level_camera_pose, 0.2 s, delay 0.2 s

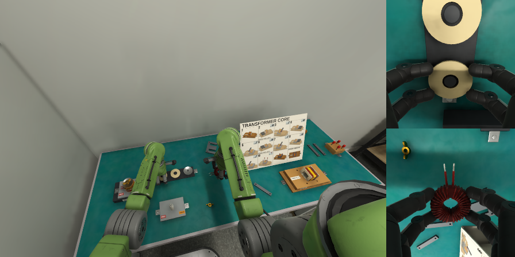R 133 684 363, -1 100 0, -23 0 97, 39, tips 18 -27 146, 18 28 146, -18 28 146, -18 -28 146. L -177 811 397, 0 100 0, 21 0 -98, 41, tips 18 28 131, 18 -29 130, -18 -28 130, -18 28 130. Base. Head -12 46. Camera 827, 0 72 69, 100 0 0
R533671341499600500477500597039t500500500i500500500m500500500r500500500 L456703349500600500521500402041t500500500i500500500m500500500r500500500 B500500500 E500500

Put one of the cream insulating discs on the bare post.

R533671341499600500477500597024t499511497i500485496m501486496r501516496 L456694348499600500521500402022t500496499i500505498m500505499r500494499
